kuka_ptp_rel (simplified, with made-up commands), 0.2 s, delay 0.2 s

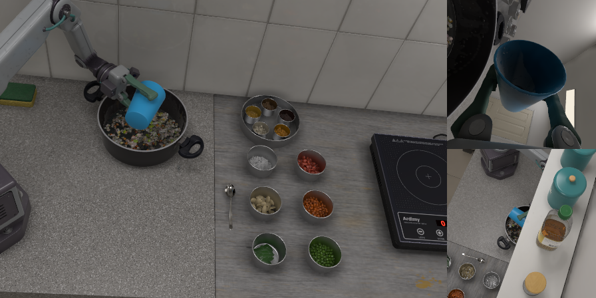R joints -17 70 93 -79 87 -114, 446 -89 185, 13 -99 -11, 12 -9 99, 75. Camera -144 -715 1156, 52 33 -79, 69 -71 16

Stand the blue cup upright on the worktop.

PTP_REL {A1 0.72, A2 -4.84, A3 4.72, A4 2.37, A5 -3.95, A6 12.02}
GRIP(69.0)
